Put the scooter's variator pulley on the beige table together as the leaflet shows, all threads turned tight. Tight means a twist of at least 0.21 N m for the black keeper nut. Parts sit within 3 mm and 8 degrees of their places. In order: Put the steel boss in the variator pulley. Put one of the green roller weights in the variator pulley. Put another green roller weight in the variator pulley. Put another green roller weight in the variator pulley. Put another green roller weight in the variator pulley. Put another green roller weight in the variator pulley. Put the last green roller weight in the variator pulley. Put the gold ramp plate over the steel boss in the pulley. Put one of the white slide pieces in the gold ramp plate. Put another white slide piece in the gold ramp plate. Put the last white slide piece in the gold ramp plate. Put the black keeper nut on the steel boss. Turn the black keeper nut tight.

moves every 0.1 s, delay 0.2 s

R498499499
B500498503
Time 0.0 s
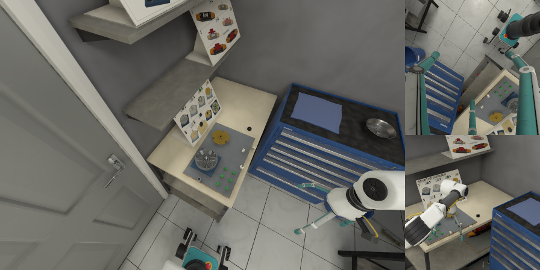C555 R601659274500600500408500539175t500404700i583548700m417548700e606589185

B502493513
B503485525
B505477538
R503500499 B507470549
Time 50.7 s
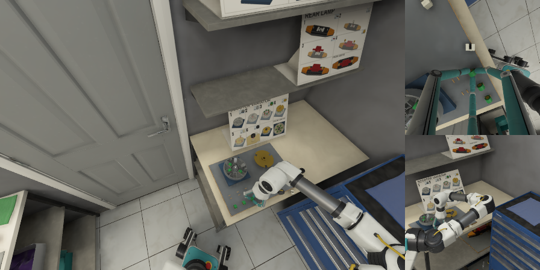C555 R568724302499600500439499421013t500487699i510506699m488507699e628634238

R498482499
R498466502500497500500e498486494
R497450505500492500500
R494445513500481501500
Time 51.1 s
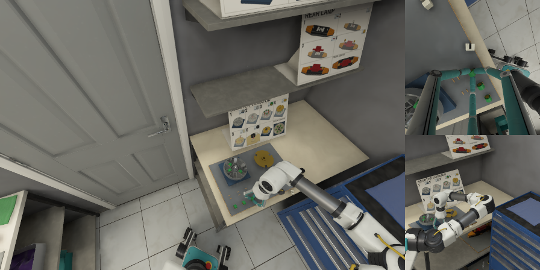C555 R568721301499600500439499421012t500487699i510506699m488507699e627632237

R491449522501467502500
R488463531501453503500
R485478538502442504500i488494495m512490495e490504527
R484490542504436504500e489509532
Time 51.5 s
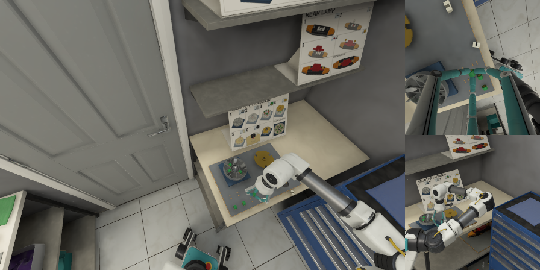C555 R566705305498600500458499409012t500487699i510505699m488507699e624627239

R483495544505432505500e487512532
R483498544506431505500
R483499545507431505500
R483499545509431504500
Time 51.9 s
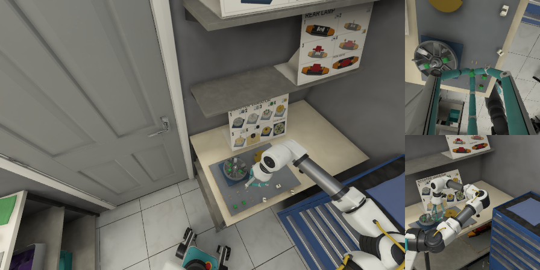C555 R562702319493600500525502403012t500487699i509506698m488507699e620630250

R483499545510431504500
R483500545511431504500i490494496e482517530
R483500545512432504500e481517529
R484503543512435504500e480517528
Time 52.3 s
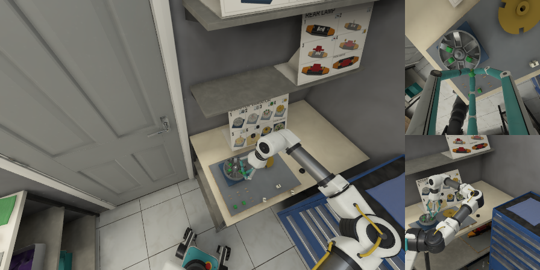C555 R557701333487599501584511446012t500487699i509506698m488507699e614636260

R485508539512441503500e481519526
R488516531510452503500e486520519
R492523521508467502500e492521513
R495522512505481501500
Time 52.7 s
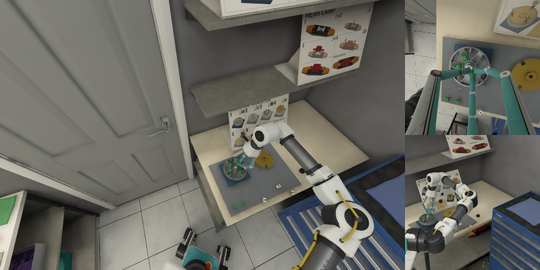C555 R552703347482598502597518513012t500487699i509506698m488507699e608641269

R497515505503491500500
hold
hold
hold
